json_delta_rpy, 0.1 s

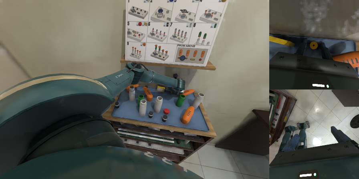R 282 -361 257, 0 0 -100, 0 -100 0, 110. L 680 292 22, 54 33 -78, 52 -85 0, 46. Base. Head 49 41. Camera 84 64 531, 49 57 -66, 76 -65 0

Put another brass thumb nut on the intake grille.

{"left": {"position": {"x": 0.1, "y": -0.4, "z": -0.1}, "grip": 0.17}}
